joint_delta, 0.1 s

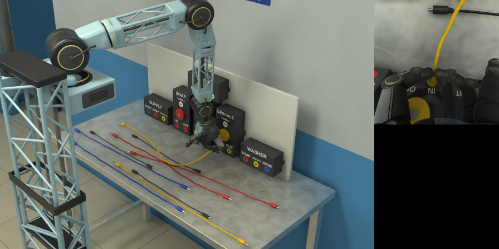R joints 23 75 10 102 3 -13 -122, 693 -127 70, 31 4 -95, -13 99 0, 1, tips 0 -19 158, 30 120 161, 0 5 161, -30 116 164. Torso joints 908. Camera -897 -1565 1382, 62 62 -48, 71 -70 0

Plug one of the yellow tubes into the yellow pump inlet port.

R499502505482493502499499t500505497i500500500m500491495r500500500
